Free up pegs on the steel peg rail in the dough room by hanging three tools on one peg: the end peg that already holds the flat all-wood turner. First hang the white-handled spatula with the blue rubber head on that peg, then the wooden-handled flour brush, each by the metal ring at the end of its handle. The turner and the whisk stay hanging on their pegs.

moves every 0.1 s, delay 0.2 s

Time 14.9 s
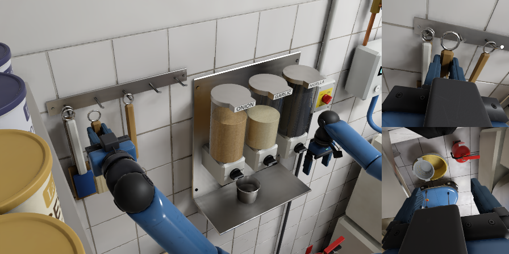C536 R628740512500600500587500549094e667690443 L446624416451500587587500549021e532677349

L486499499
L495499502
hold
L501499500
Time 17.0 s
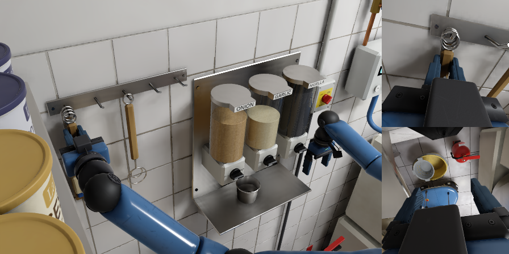C536 R627740512500600500587500549094e667690443 L430628421451500587587500549021e527667351

hold
hold
hold
L501499499
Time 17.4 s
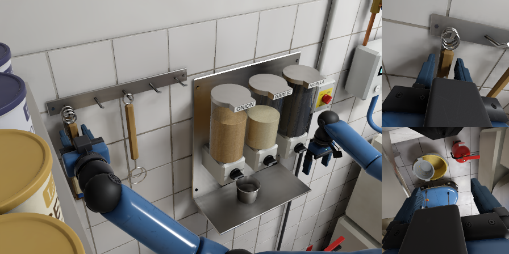C536 R627740512500600500587500549094e667690443 L430628420451500587587500549040e527667350

L504499494
L507500487
L513500477
L518499468
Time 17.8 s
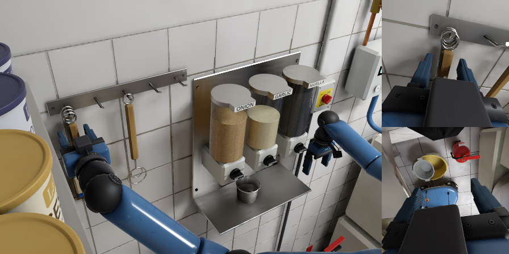C536 R627740512500600500587500549094e667690443 L431628419451500587587500549050e527668350

L519499464
L519499466
L515500474
L510500483
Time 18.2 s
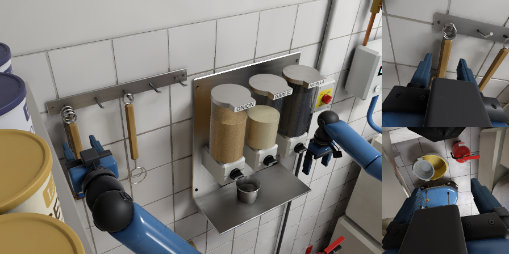C536 R627740512500600500587500549094e667690443 L437628409450501587587500550050e530676343

L505499493
L501500498
hold
hold
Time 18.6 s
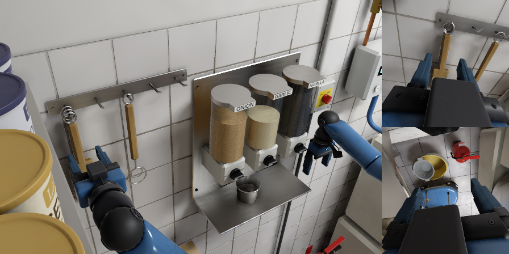C536 R627740512500600500587500549094e667690443 L443628399450500587587500550050e531681339

hold
hold
hold
hold
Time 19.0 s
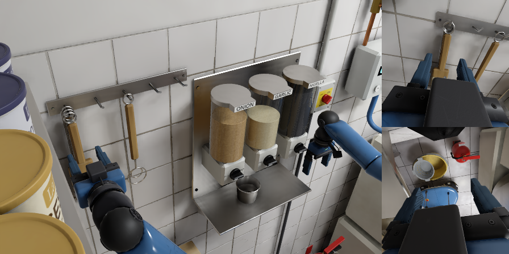C536 R627740512500600500587500549094e667690443 L443628399451500587587500549050e531681339

hold
hold
hold
hold
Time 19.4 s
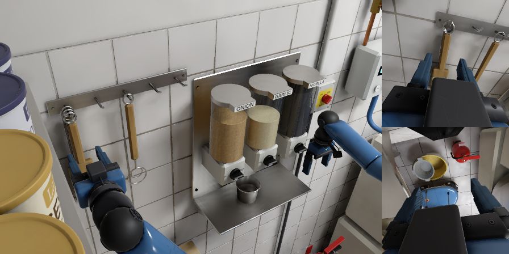C536 R627740512500600500587500549094e667690443 L443628399451500587587500549050e531681339

hold
hold
hold
hold
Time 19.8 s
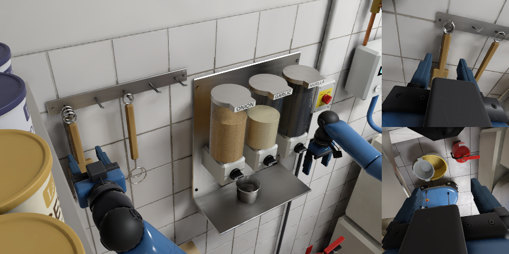C536 R627740512500600500587500549094e667690443 L443628399451500587587500549050e531681339

done
